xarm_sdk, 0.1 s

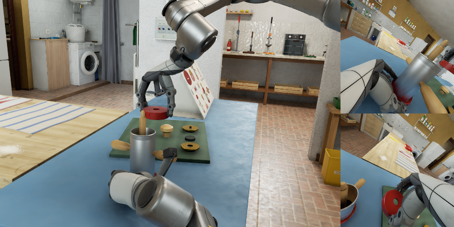R 592 -267 162, 0 0 -100, 93 -37 0, 63, tips 12 9 134, 26 89 135, 7 88 135, -11 46 60. L 591 -122 26, -2 -92 -39, -100 1 4, 45, tips 12 -9 134, 16 -91 136, 7 -48 67, -11 -47 60. Base. Camera 395 511 381, 19 -94 -27, -98 -21 4
right.set_servo_cartesian([592.0, -266.6, 162.4, -180.0, 0.2, 68.5])
right.set_gripper_position(518)
right.move_thumb(11.8, 9.0, 134.0)
right.move_index(26.2, 88.9, 135.2)
right.move_middle(6.5, 88.0, 135.4)
right.move_ring(-10.7, 45.9, 60.4)
left.set_servo_cartesian([591.3, -122.0, 25.8, 174.0, -67.1, -85.1])
left.set_gripper_position(367)
left.move_thumb(11.7, -8.5, 134.0)
left.move_index(16.4, -90.6, 135.6)
left.move_middle(6.7, -48.4, 67.4)
left.move_ring(-10.9, -47.0, 60.1)
base.move(0.0, 0.0, 0.0)

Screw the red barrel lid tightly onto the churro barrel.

right.set_servo_cartesian([592.5, -238.5, 190.3, -179.9, 0.2, 78.0])
right.set_gripper_position(400)
right.move_thumb(13.9, 40.4, 129.8)
right.move_index(24.7, 73.8, 133.4)
right.move_middle(6.6, 72.0, 131.3)
right.move_ring(-10.7, 47.0, 60.2)
left.set_servo_cartesian([591.2, -122.1, 25.6, 173.7, -67.1, -84.8])
left.set_gripper_position(246)
left.move_thumb(12.7, -31.6, 132.0)
left.move_index(17.6, -68.2, 132.6)
left.move_middle(6.7, -48.3, 67.7)
left.move_ring(-10.9, -46.4, 60.2)
